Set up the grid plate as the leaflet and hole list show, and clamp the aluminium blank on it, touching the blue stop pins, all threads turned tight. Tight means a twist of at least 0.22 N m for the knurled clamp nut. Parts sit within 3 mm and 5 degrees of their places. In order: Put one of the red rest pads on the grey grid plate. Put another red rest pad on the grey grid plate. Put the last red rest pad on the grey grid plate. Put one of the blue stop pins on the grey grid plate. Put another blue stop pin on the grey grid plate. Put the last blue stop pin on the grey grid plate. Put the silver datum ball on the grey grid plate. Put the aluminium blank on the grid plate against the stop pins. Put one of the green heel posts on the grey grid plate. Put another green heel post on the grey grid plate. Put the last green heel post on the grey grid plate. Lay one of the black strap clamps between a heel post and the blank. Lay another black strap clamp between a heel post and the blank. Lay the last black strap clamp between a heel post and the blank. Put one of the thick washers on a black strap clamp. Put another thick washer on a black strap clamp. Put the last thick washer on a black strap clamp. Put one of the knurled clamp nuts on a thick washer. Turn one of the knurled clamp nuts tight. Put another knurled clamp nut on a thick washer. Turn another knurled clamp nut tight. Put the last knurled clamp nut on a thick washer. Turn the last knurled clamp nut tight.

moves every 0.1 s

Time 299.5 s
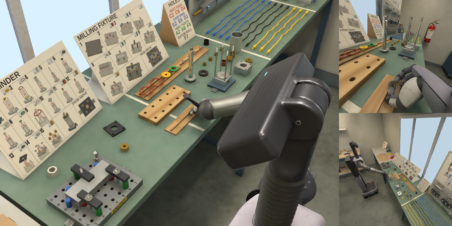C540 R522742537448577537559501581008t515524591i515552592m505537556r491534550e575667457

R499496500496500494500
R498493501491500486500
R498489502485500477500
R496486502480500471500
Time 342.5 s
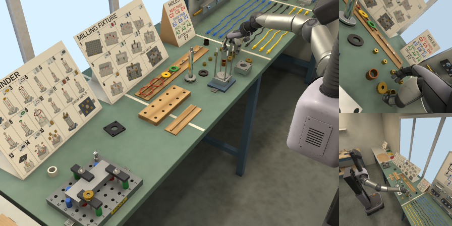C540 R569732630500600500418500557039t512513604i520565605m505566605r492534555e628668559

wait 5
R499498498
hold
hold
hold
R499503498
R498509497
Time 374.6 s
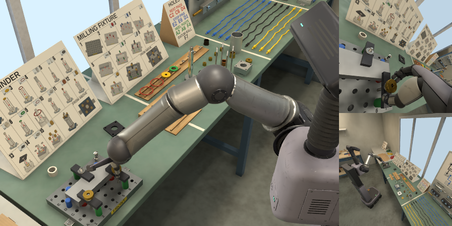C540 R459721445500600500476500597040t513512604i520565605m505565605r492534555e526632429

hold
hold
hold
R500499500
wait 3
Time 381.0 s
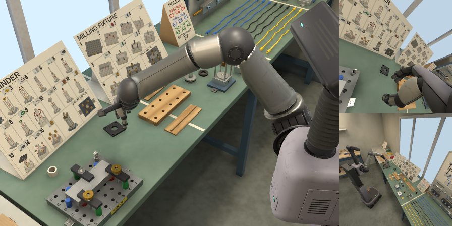C540 R463696476500600499460501592040t512513604i520565605m506566605r492534556e540617451

R512472571501463500500
R511477567501465500500
R509484554501471501500
R507489539501479500500
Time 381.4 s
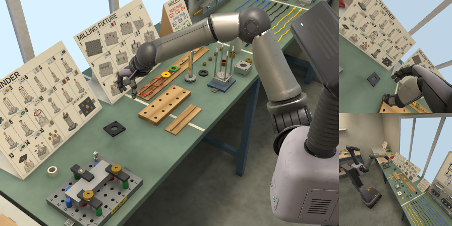C540 R466688499500600499428501569040t512513604i520565605m506566605r492534556e554617474

R504494521501488500500
hold
R500498502
hold
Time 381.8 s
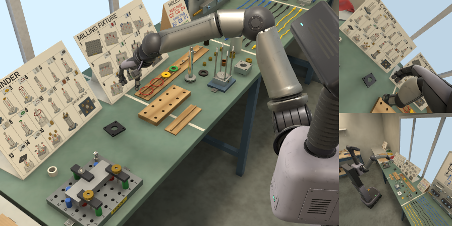C540 R467687504500600500421500561040t512513604i520565605m506566605r492534556e557620480

hold
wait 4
R500499498
R500499497
hold
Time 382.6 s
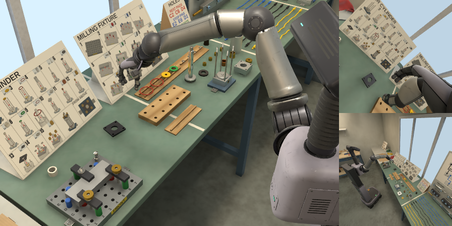C540 R467687505500600500421500561040t512513604i520565605m506566605r492534556e557620480

hold
hold
hold
B499497497
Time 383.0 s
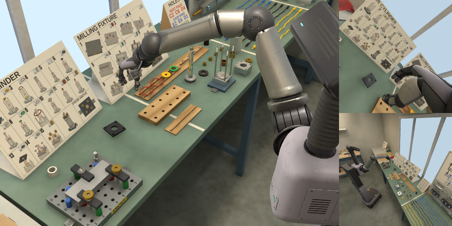C540 R467687504500600500421500561040t512513604i520565605m506566605r492534556e557620480

B497490487
B494480472
B490469458
B486459447
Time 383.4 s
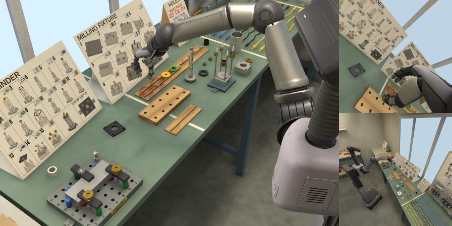C540 R481687525501600501427500569040t512513604i520565605m506566605r492534556e566620490

B483453438
B482449431
B481446427
B480446427
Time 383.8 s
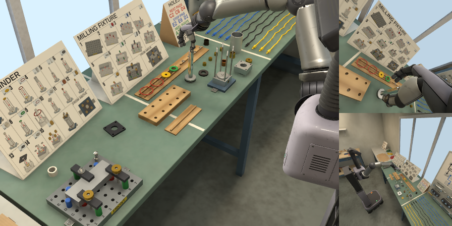C540 R521687569500600500443500582040t512513604i520565605m506566605r492534556e595620516

B481449430
B483453436
B486459445
R498499497500500500500 B489468456
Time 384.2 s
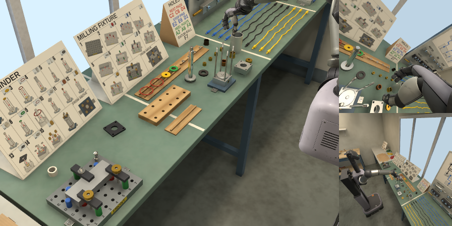C540 R563687599500600500459500591040t512513604i520565605m506566605r492534556e627620533

B492477469
B496488483
hold
R498499498
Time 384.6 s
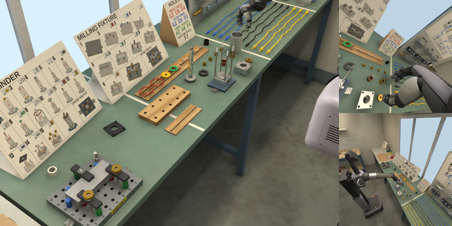C540 R573687604500600500463500593040t512513604i520565605m506566605r492534556e638620537

hold
hold
hold
hold
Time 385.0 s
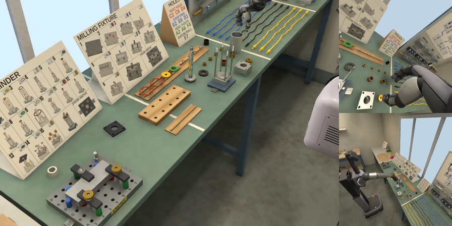C540 R573687604500600500463500593040t512513604i520565605m506566605r492534556e638620537

hold
hold
R500499499
hold
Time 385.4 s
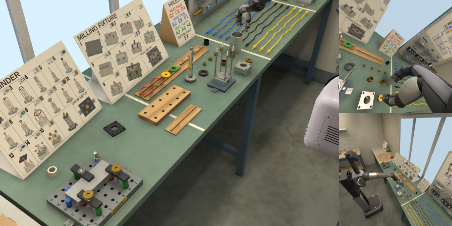C540 R573687604500600500463500593040t512513604i520565605m506566605r492534556e638620537

hold
hold
hold
R503506502500498500500
R506514507500495500500
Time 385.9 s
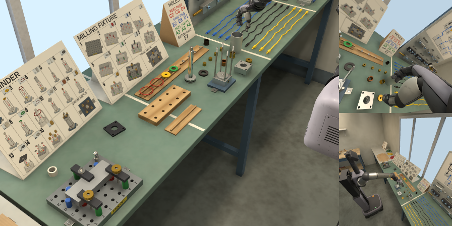C540 R573688605500600500462500593040t512513604i520565605m506566605r492534556e638620538

R512528515500490500500
R517540522501486500500
R522551527501483500500
R523558529500481500500
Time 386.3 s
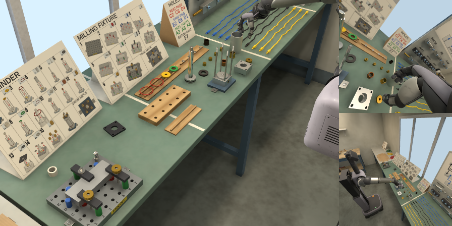C540 R580704613500600500445500584040t512513604i520565605m506566605r492534556e645632548

R524562530500481500500
R523563529500481500500
R521559526501484501500
R519553522501486500500
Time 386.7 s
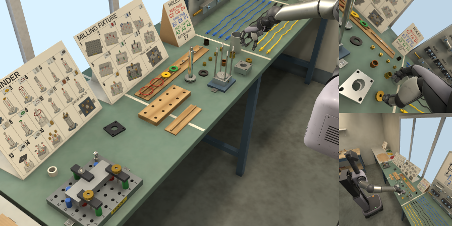C540 R586722622500600499431501573040t512513604i520565605m506566605r492534556e650647555

R514541515501491500500
R510528509501494500500
R505515504
hold
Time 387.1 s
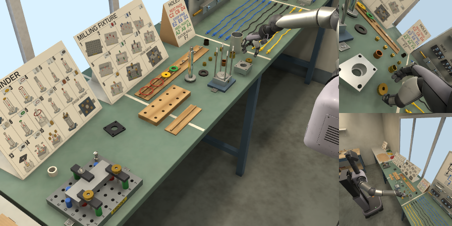C540 R589731625500600500426500568040t512513604i520565605m506566605r492534556e651657558

hold
hold
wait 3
R499503498
R499508498
